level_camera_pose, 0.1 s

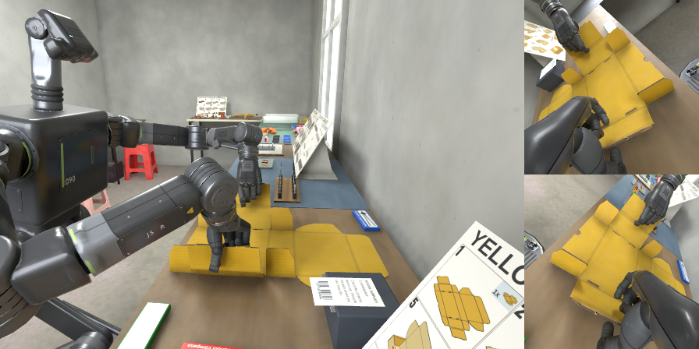R -83 359 563, -2 99 -10, 18 10 98, 24, tips 17 20 105, 16 75 107, 6 44 75, -10 40 66, -21 39 60. L -56 356 902, 0 99 10, -2 -10 99, 24, tips 17 -20 106, 16 -75 107, 6 -44 75, -10 -40 66, -21 -39 60. Base. Camera 421, 0 28 96, 100 0 0
R479590391498599490518510598024t500500500i500500500m500500500r500500500l500500500 L486589476500599510498490599024t500500500i500500500m500500500r500500500l500500500 B500500500

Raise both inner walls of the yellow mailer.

R479593385499600495518505598024t501500500i500499500r500500499l500500499 L486592481501600505498495600024l501500500
